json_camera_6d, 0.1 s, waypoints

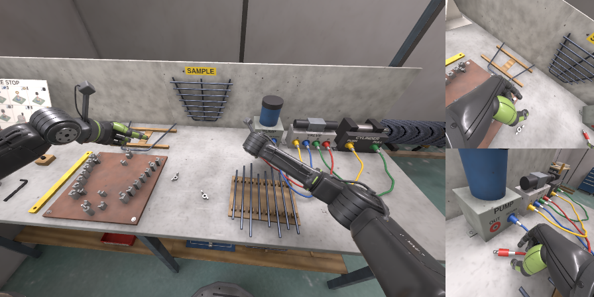R 173 29 726, -13 40 91, 95 -21 23, 18, tips 14 23 124, 15 69 125, 7 44 74, -10 40 63, -22 39 59. L -278 -44 561, 73 23 65, 60 24 -76, 14, tips 15 -26 125, 15 -67 125, 7 -43 74, -10 -40 66, -21 -39 60. Base. Camera 553, 0 -73 -69
{"right": {"position": [0.173, 0.029, 0.726], "rotation": [-0.281, -0.893, 0.352, 0.951, -0.209, 0.230], "gripper": 0.018, "thumb": [0.014, 0.023, 0.124], "index": [0.015, 0.069, 0.125], "middle": [0.007, 0.044, 0.074], "ring": [-0.010, 0.040, 0.063], "little": [-0.022, 0.039, 0.059]}, "left": {"position": [-0.278, -0.044, 0.561], "rotation": [0.332, -0.943, -0.042, 0.601, 0.245, -0.761], "gripper": 0.014, "thumb": [0.015, -0.026, 0.125], "index": [0.015, -0.067, 0.125], "middle": [0.007, -0.043, 0.074], "ring": [-0.010, -0.040, 0.066], "little": [-0.021, -0.039, 0.060]}, "base": [0.000, 0.000, 0.000]}

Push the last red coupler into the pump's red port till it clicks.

{"right": {"position": [0.175, 0.028, 0.719], "rotation": [-0.283, -0.892, 0.352, 0.951, -0.212, 0.226], "gripper": 0.015, "thumb": [0.015, 0.026, 0.124], "index": [0.015, 0.068, 0.125], "middle": [0.007, 0.044, 0.075], "ring": [-0.010, 0.041, 0.065], "little": [-0.021, 0.039, 0.059]}, "left": {"position": [-0.278, -0.044, 0.561], "rotation": [0.325, -0.945, -0.036, 0.611, 0.239, -0.755], "gripper": 0.014, "thumb": [0.015, -0.026, 0.125], "index": [0.016, -0.068, 0.126], "middle": [0.007, -0.043, 0.074], "ring": [-0.010, -0.040, 0.066], "little": [-0.022, -0.039, 0.058]}, "base": [0.000, 0.000, 0.000]}
